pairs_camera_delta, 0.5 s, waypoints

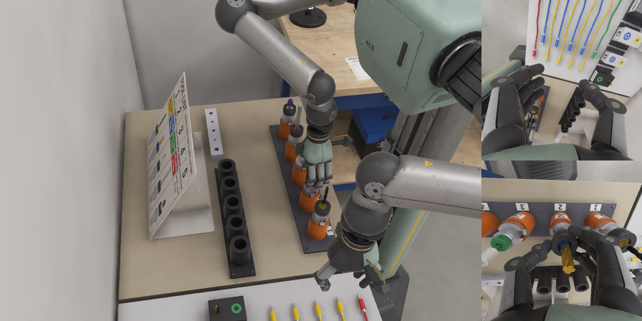R 203 43 1241, 3 72 70, 24 67 -70, 35, tips 0 -23 144, 23 18 145, 0 30 147, -23 18 144. L 205 237 885, 0 67 75, -93 26 -24, 56, tips 0 38 145, 23 -36 146, 0 -36 147, -23 -36 146. Base. Camera 1951, 1 -67 -74

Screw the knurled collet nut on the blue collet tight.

R: position x=+2 y=+0 z=-1 rotation rx=+0.0 ry=+17.7 rz=+19.5 grip=+3 thumb thumb_x=+0 thumb_y=-2 thumb_z=-1 index index_x=+0 index_y=+1 index_z=+0 middle middle_x=+0 middle_y=+2 middle_z=+0 ring ring_x=+0 ring_y=+1 ring_z=+0 | L: position x=+0 y=+0 z=+0 grip=-1 thumb thumb_x=+0 thumb_y=+0 thumb_z=+0 index index_x=+0 index_y=-1 index_z=+0 middle middle_x=+0 middle_y=+0 middle_z=+0 ring ring_x=+0 ring_y=+0 ring_z=+0 | base forward=+0 left=+0 turn_left=+0.0
